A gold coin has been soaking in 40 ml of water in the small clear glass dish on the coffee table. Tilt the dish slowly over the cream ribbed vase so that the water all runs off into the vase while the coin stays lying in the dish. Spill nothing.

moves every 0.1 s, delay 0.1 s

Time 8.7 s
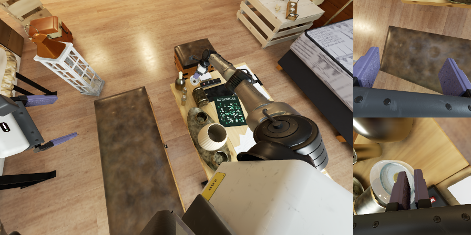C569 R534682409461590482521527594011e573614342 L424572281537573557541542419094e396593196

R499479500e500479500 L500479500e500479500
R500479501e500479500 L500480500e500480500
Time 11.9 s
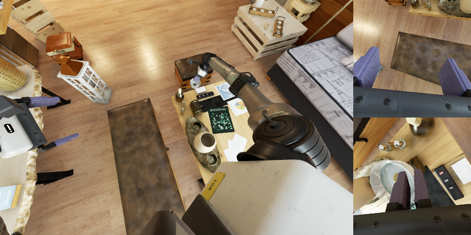C569 R534685401462590480514527595011e580617339 L424573281537573557540543419094e396594195

R503502453500485501500
R503502448499483501500
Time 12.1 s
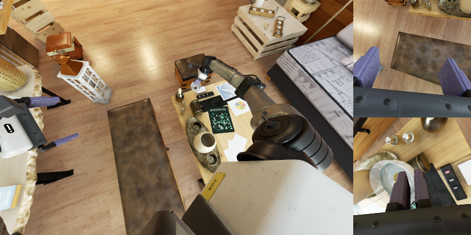C569 R534685390465591476502527596011e592618334 L424573281537573557540543419094e396594195

R504502447499483500500
R503501447499483500500
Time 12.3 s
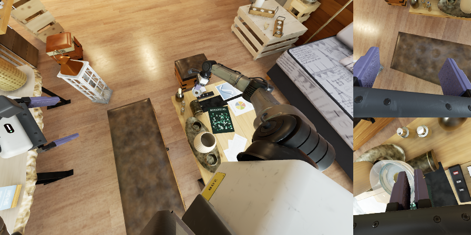C569 R535686379469590471490527596011e599617330 L424574281537573557541542419094e396594195

R503501447499483500500
R503502447499482500500
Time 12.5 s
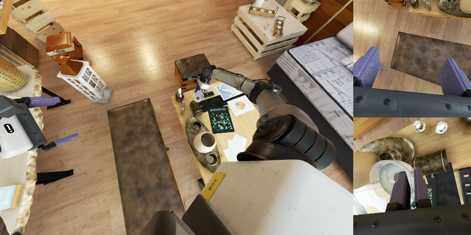C569 R536686370472590468481527594011e602617329 L424573281537573557541542419094e396594195

R503502447499483501500e519490494
R503502448499483501500
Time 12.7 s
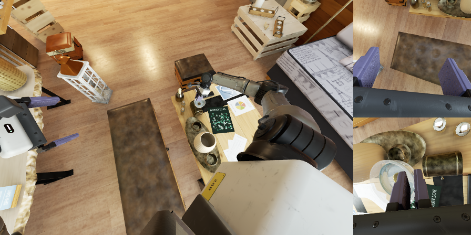C569 R537686356477590464466527590011e609614327 L424574281537573557541542419094e396594195

R504502448500483500500
R504502448500483500500
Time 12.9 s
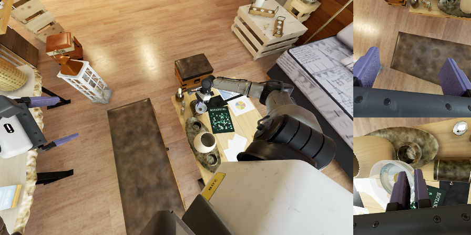C569 R537687347480590462457527586011e611613326 L424573281537573557541542419094e396594195

R503501449499483500500
R503501450499483500500
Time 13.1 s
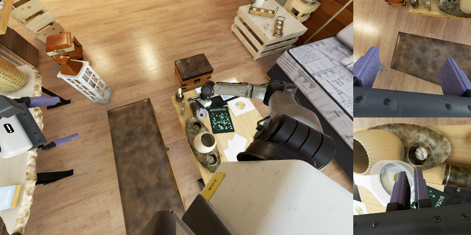C569 R538687333487590459444527578011e614612324 L424573281537573557541542419094e396594195

R503501451500484500500
R503502452500485500500
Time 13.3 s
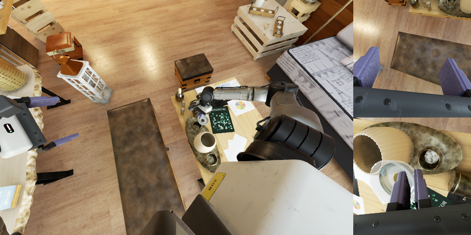C569 R539688325491590458437527573011e614612324 L424573281537573557541542419094e396594195

R503502456499486500500
R503501461499487500500
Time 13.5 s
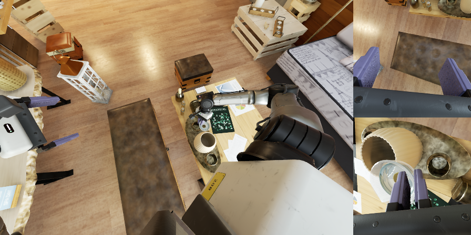C569 R540688314496591458429527565011e615613322 L424573281537573557541542419094e396594195

R502501468499489500500
R502501475500492500500
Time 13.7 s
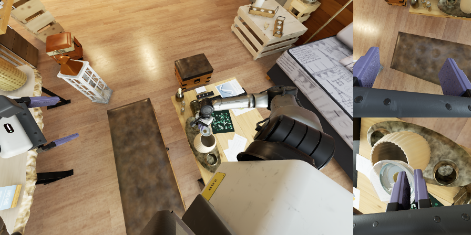C569 R540689306500590457423527557011e615615321 L424573281537573557541542419094e396594195

R501500482500494500500
R501500488500496500500
